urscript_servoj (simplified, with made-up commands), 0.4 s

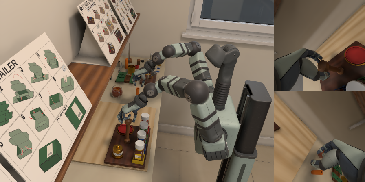R joints 157 50 57 116 77 -11 -23, 462 -265 181, 0 0 -100, 99 -12 0, 14, tips 13 21 104, 13 58 105, 5 37 62, -8 34 55. L joints 159 9 52 111 56 -20 15, 468 72 165, 0 1 -100, -98 -20 0, 43, tips 13 -11 105, 20 -67 106, 5 -67 105, -8 -33 55. Torso joints 534. Base. Camera 321 1165 977, 9 -86 -51, -99 -14 6
right: servoj([2.7328, 0.8685, 0.9882, 2.0241, 1.3385, -0.1857, -0.3981])
right: rq_move(211)
right: set_thumb([0.013, 0.021, 0.104])
right: set_index([0.013, 0.058, 0.105])
right: set_middle([0.005, 0.037, 0.062])
right: set_ring([-0.008, 0.034, 0.055])
left: servoj([2.7786, 0.1501, 0.8993, 1.9457, 0.9831, -0.3499, 0.2661])
left: rq_move(119)
left: set_thumb([0.013, -0.011, 0.105])
left: set_index([0.020, -0.067, 0.106])
left: set_middle([0.005, -0.067, 0.105])
left: set_ring([-0.008, -0.033, 0.055])
set_torso([0.534])
set_base([0.000, 0.000, 0.0000])

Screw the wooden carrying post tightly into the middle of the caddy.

right: servoj([2.7333, 0.8671, 0.9893, 2.0251, 1.3387, -0.1865, -0.3960])
right: set_index([0.013, 0.057, 0.105])
right: set_middle([0.005, 0.036, 0.061])
left: servoj([2.7198, -0.1654, 0.8482, 1.6531, 1.2796, -0.6729, 0.6643])
left: rq_move(154)
left: set_thumb([0.013, -0.016, 0.105])
left: set_index([0.020, -0.060, 0.106])
left: set_middle([0.005, -0.062, 0.105])
set_base([0.000, 0.000, 0.0004])
